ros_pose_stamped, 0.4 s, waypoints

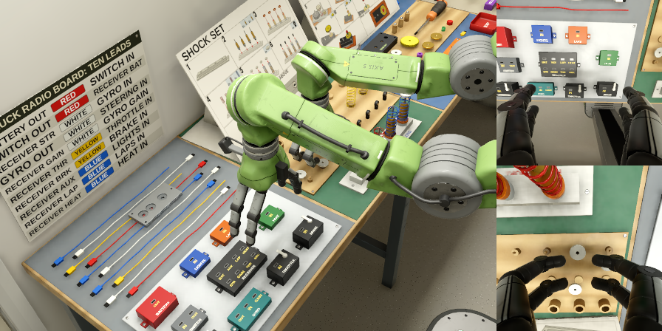R 546 31 32, -1 -1 -100, 0 100 -1, 34, tips 19 -25 131, 18 25 131, -18 25 130, -18 -24 131. L 473 312 151, 0 0 -100, 0 -100 0, 126, tips 18 74 147, 18 -74 147, -18 -74 147, -18 74 147. Base. Camera 34 832 910, 49 -54 -69, -79 -61 -8
right_pose: {position: {x: 0.5464, y: 0.0309, z: 0.0322}, orientation: {x: 0.001, y: -1.000, z: 0.004, w: 0.003}}
right_gripper: {position: 0.0338}
right_thumb: {thumb_x: 0.0185, thumb_y: -0.0251, thumb_z: 0.1306}
right_index: {index_x: 0.0184, index_y: 0.0247, index_z: 0.1307}
right_middle: {middle_x: -0.0184, middle_y: 0.0247, middle_z: 0.1303}
right_ring: {ring_x: -0.0184, ring_y: -0.0244, ring_z: 0.1307}
left_pose: {position: {x: 0.4727, y: 0.3120, z: 0.1509}, orientation: {x: 1.000, y: 0.000, z: 0.000, w: 0.001}}
left_gripper: {position: 0.1261}
left_thumb: {thumb_x: 0.0184, thumb_y: 0.0740, thumb_z: 0.1466}
left_index: {index_x: 0.0184, index_y: -0.0741, index_z: 0.1465}
left_middle: {middle_x: -0.0184, middle_y: -0.0741, middle_z: 0.1465}
left_ring: {ring_x: -0.0184, ring_y: 0.0741, ring_z: 0.1465}
base: {forward: 0.0000, left: 0.0000, turn_left: 0.000}

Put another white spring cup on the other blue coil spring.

right_pose: {position: {x: 0.5464, y: 0.0288, z: 0.0081}, orientation: {x: 0.002, y: -1.000, z: 0.001, w: -0.001}}
right_gripper: {position: 0.0342}
right_thumb: {thumb_x: 0.0185, thumb_y: -0.0257, thumb_z: 0.1305}
right_index: {index_x: 0.0184, index_y: 0.0248, index_z: 0.1306}
right_middle: {middle_x: -0.0184, middle_y: 0.0248, middle_z: 0.1303}
right_ring: {ring_x: -0.0184, ring_y: -0.0247, ring_z: 0.1308}
left_pose: {position: {x: 0.4724, y: 0.3116, z: 0.1512}, orientation: {x: 1.000, y: 0.000, z: 0.000, w: 0.001}}
base: {forward: 0.0000, left: -0.0001, turn_left: 0.000}
